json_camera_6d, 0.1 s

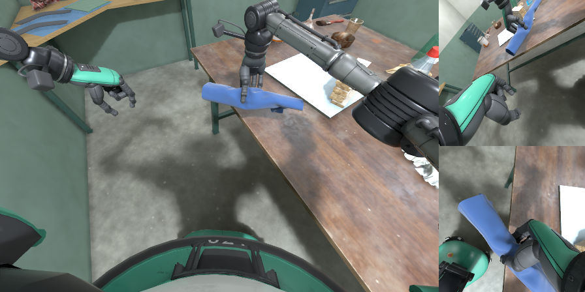R 82 -160 551, -4 93 37, 8 -37 93, 27, tips 20 18 125, 19 63 127, 4 58 127, -13 55 122, -28 52 109. L -275 -110 473, 1 56 83, -76 54 -36, 20, tips 15 -22 124, 16 -72 125, 6 -43 74, -10 -41 66, -21 -39 60. Base. Head 4 52. Camera 526, 0 -55 -84
{"right": {"position": [0.082, -0.160, 0.551], "rotation": [-0.996, -0.068, 0.056, 0.077, -0.370, 0.926], "gripper": 0.027, "thumb": [0.020, 0.018, 0.125], "index": [0.019, 0.063, 0.127], "middle": [0.004, 0.058, 0.127], "ring": [-0.013, 0.055, 0.122], "little": [-0.028, 0.052, 0.109]}, "left": {"position": [-0.275, -0.110, 0.473], "rotation": [0.649, 0.628, -0.430, -0.761, 0.542, -0.357], "gripper": 0.020, "thumb": [0.015, -0.022, 0.124], "index": [0.016, -0.072, 0.125], "middle": [0.006, -0.043, 0.074], "ring": [-0.010, -0.041, 0.066], "little": [-0.021, -0.039, 0.060]}, "base": [0.000, 0.000, 0.000], "head": [0.064, 0.904]}

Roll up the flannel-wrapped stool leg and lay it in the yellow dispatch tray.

{"right": {"position": [0.083, -0.160, 0.550], "rotation": [-0.996, -0.069, 0.054, 0.076, -0.371, 0.925], "gripper": 0.013, "thumb": [0.018, 0.053, 0.115], "index": [0.020, 0.041, 0.119], "middle": [0.005, 0.046, 0.121], "ring": [-0.012, 0.051, 0.120], "little": [-0.028, 0.052, 0.109]}, "left": {"position": [-0.275, -0.110, 0.472], "rotation": [0.649, 0.628, -0.429, -0.761, 0.542, -0.357], "gripper": 0.020, "thumb": [0.015, -0.022, 0.124], "index": [0.015, -0.071, 0.125], "middle": [0.006, -0.044, 0.074], "ring": [-0.010, -0.041, 0.066], "little": [-0.021, -0.039, 0.059]}, "base": [0.002, 0.000, 0.001], "head": [0.064, 0.903]}
